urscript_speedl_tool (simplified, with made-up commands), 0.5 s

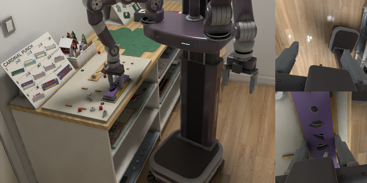R -192 991 1537, 0 100 0, 93 0 -37, 55. L 333 708 1037, 0 100 0, -80 0 60, 94. Base. Camera 1048, -4 56 83, 100 7 0

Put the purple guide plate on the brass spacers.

right: speedl(in_tool([0.002, 0.000, 0.001, 0.00, 0.00, 0.00]), a=5)
right: rq_move(75)
left: speedl(in_tool([0.000, 0.000, 0.000, 0.00, 0.00, 0.00]), a=5)
left: rq_move(0)
set_base([0.000, 0.000, 0.000])
